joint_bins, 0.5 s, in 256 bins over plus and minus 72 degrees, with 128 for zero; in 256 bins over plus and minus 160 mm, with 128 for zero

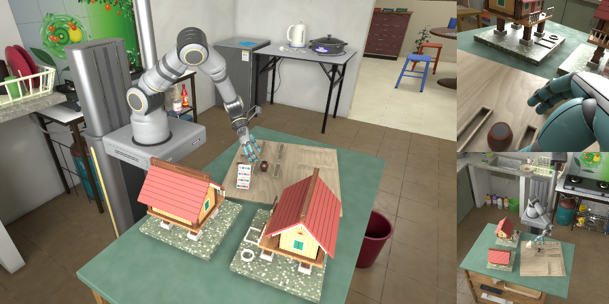R joints -6 42 45 125 87 -75 21, 416 170 73, 55 16 -82, 28 -96 0, 58, tips 12 4 105, 18 74 106, 3 75 105. Torso joints 582. Base. Camera 813 -649 641, -46 72 -52, 84 54 -1

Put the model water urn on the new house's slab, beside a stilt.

125 136 123 121 123 128 129 152 128 134 128 128 125 128 128 124 128 128 128 128 128
